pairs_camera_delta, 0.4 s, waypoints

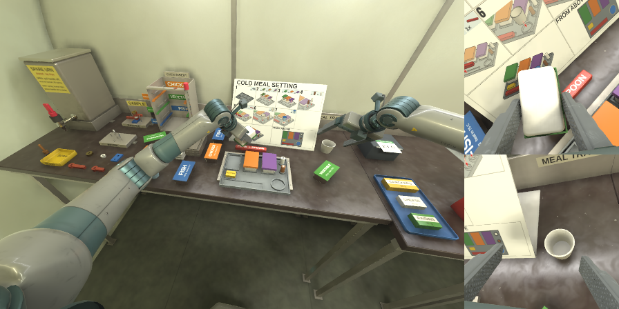R 427 -71 722, -9 17 98, 91 41 2, 112. L 55 -84 782, 39 19 90, 68 60 -42, 59. Base. Camera 543, 0 -74 -67

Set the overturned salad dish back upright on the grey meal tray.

R: position x=-68 y=+1 z=-39 rotation rx=-6.5 ry=-26.5 rz=+18.9 | L: position x=+16 y=+2 z=-54 rotation rx=+6.8 ry=+17.2 rz=-14.5 grip=-6 | base forward=+0 left=+0 turn_left=+0.0
